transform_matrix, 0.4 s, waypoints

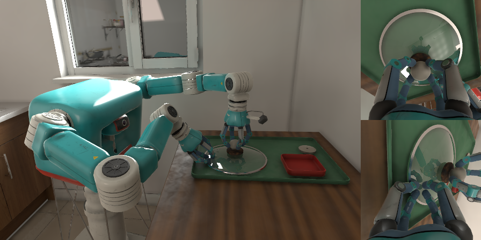R 492 -35 26, 59 32 -74, 77 -49 41, 13, tips 0 -13 123, 13 0 123, 0 13 123, -12 0 123. L 577 13 61, -1 1 -100, 42 -91 -1, 34, tips 0 22 122, 22 0 122, 0 -26 123, -25 0 123. Base. Camera 640 -792 433, -29 90 -33, 95 30 -4
right matrix: 0.229 0.772 0.593 0.492 0.811 -0.488 0.323 -0.035 0.539 0.407 -0.738 0.026; gripper: 0.013; thumb: 0.000 -0.013 0.123; index: 0.013 0.000 0.123; middle: 0.000 0.013 0.123; ring: -0.012 0.000 0.123
left matrix: 0.906 0.423 -0.008 0.577 0.423 -0.906 0.008 0.013 -0.004 -0.011 -1.000 0.061; gripper: 0.034; thumb: 0.000 0.022 0.122; index: 0.022 0.000 0.122; middle: 0.000 -0.026 0.123; ring: -0.025 0.000 0.123
base: 0.000 0.000 0.000

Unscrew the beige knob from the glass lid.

right matrix: 0.231 0.774 0.590 0.492 0.811 -0.488 0.323 -0.035 0.538 0.404 -0.740 0.023; gripper: 0.014; thumb: 0.000 -0.014 0.124; middle: 0.000 0.013 0.124; ring: -0.021 0.000 0.126
left matrix: 0.167 0.986 -0.005 0.576 0.986 -0.167 0.005 0.013 0.004 -0.006 -1.000 0.061; gripper: 0.019; thumb: 0.000 0.009 0.116; index: 0.004 0.000 0.114; middle: 0.000 -0.004 0.113; ring: -0.005 0.000 0.113
